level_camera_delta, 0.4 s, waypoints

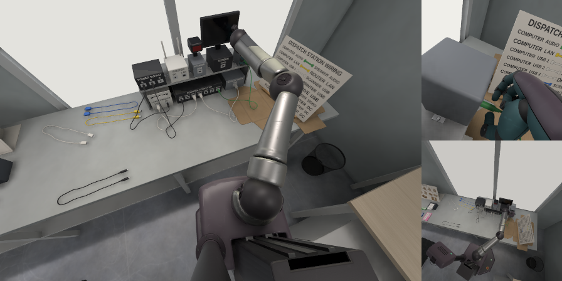R 207 564 825, -9 96 28, 95 -1 33, 11, tips 17 28 106, 18 65 108, 7 43 69, -10 42 60, -22 39 54. Base. Head -6 61. Camera 753, 0 87 49, 100 0 0

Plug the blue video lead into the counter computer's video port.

R501455429508469504501t500499500i500502500m499500505r500498505l501500505 B500500500
